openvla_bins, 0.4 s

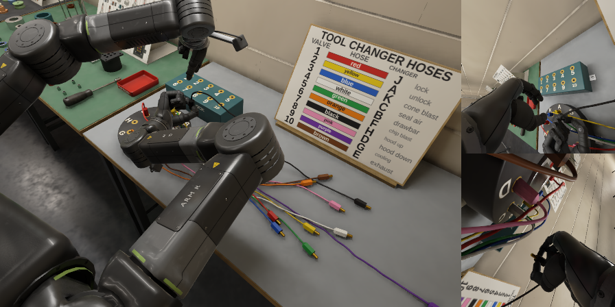R -98 -140 811, 85 -38 37, -53 -63 57, 4, tips 18 33 106, 18 59 107, 6 45 63, -10 43 56, -22 42 51. L -103 -219 765, -34 60 72, -16 72 -67, 26, tips 15 -26 124, 23 -67 125, 7 -67 125, -10 -40 66, -22 -39 59. Base. Camera 645, 0 -68 -73

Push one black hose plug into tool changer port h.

127 127 128 128 128 127 0 128 128 128 128 128 128 128 128 128 128 128 128 128 128 128 137 142 122 127 127 128 68 128 128 128 128 128 128 128 128 128 128 128 128 128 128 128 128 128 128
